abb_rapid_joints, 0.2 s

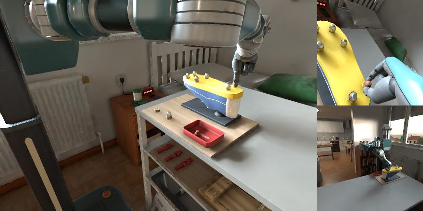R joints 90 73 -98 92 99 -46 -15, 568 -337 160, 0 0 -100, 87 50 0, 4, tips 15 34 124, 16 60 126, 7 45 62, -10 42 56, -22 42 51. Torso joints 694. Base. Camera -51 -673 397, 54 71 -45, 79 -62 -4
MoveAbsJ [89.6,73.3,-97.5,92.5,98.6,-45.8,-15.0], vmax, fine, tool0;
g_MoveTo 4.1;
Set_thumb [14.8,33.6,124.4];
Set_index [16.3,59.9,125.6];
Set_middle [6.6,45.4,62.4];
Set_ring [-10.1,42.3,56.1];
Set_little [-21.7,41.7,50.7];
Set_torso [693.6];
Set_base [0.0,0.0,0.0];

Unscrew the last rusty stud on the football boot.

MoveAbsJ [86.3,70.0,-93.1,83.6,114.6,-54.3,-44.4], vmax, fine, tool0;
g_MoveTo 0.0;
Set_thumb [16.8,59.6,113.4];
Set_index [20.3,34.0,113.7];
Set_middle [6.6,45.4,62.3];
Set_ring [-10.3,43.5,55.6];
Set_little [-21.0,40.9,51.3];
Set_base [-0.1,-0.2,0.0];
